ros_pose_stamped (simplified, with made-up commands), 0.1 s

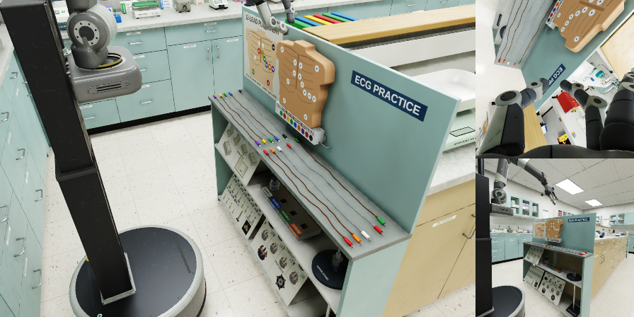R 558 -270 1341, 61 -9 -79, 70 53 48, 21, tips 0 -23 176, 30 123 158, 0 21 178, -30 123 158. Base. Camera 4 -1159 1580, 33 76 -56, 91 -42 -2
pose: {position: {x: 0.5581, y: -0.2697, z: 1.3405}, orientation: {x: 0.471, y: 0.820, z: 0.118, w: 0.304}}
gripper: {position: 0.0205}
thumb: {thumb_x: 0.0000, thumb_y: -0.0232, thumb_z: 0.1761}
index: {index_x: 0.0303, index_y: 0.1232, index_z: 0.1584}
middle: {middle_x: 0.0000, middle_y: 0.0206, middle_z: 0.1781}
ring: {ring_x: -0.0303, ring_y: 0.1232, ring_z: 0.1584}
base: {forward: 0.0000, left: 0.0000, turn_left: 0.000}

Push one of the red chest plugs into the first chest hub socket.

pose: {position: {x: 0.5772, y: -0.2915, z: 1.3622}, orientation: {x: 0.577, y: 0.718, z: 0.156, w: 0.357}}
gripper: {position: 0.0209}
thumb: {thumb_x: 0.0000, thumb_y: -0.0233, thumb_z: 0.1762}
index: {index_x: 0.0303, index_y: 0.1246, index_z: 0.1575}
middle: {middle_x: 0.0000, middle_y: 0.0209, middle_z: 0.1782}
ring: {ring_x: -0.0303, ring_y: 0.1246, ring_z: 0.1575}
